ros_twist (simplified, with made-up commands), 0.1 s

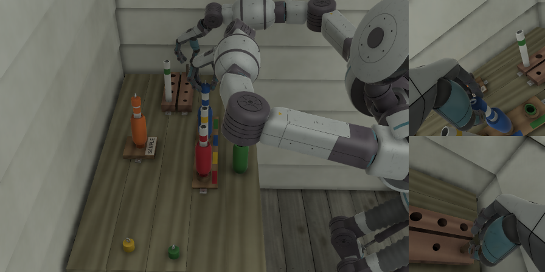R 785 -743 122, 0 0 -100, 94 -33 0, 21, tips 22 39 152, 33 81 154, 9 80 154. L 688 -295 261, 1 -1 -100, -100 7 -1, 24, tips 21 -35 153, 34 -79 155, 9 -80 154. Base. Camera 626 1314 1240, 3 -80 -60, -100 -4 0

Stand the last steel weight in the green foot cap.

right_twist: {linear: {x: 0.000, y: 0.000, z: 0.000}, angular: {x: 0.00, y: 0.00, z: 0.00}}
right_gripper: {position: 0.015}
right_thumb: {thumb_x: 0.005, thumb_y: 0.057, thumb_z: -0.009}
right_index: {index_x: 0.001, index_y: -0.028, index_z: -0.008}
right_middle: {middle_x: 0.000, middle_y: -0.031, middle_z: -0.006}
left_twist: {linear: {x: -0.002, y: -0.001, z: -0.029}, angular: {x: 0.00, y: 0.00, z: 0.00}}
left_gripper: {position: 0.009}
left_thumb: {thumb_x: 0.000, thumb_y: 0.000, thumb_z: 0.000}
left_index: {index_x: 0.000, index_y: 0.000, index_z: 0.000}
left_middle: {middle_x: 0.000, middle_y: 0.000, middle_z: 0.000}
cmd_vel: {linear: {x: 0.000, y: 0.000}, angular: {z: 0.00}}
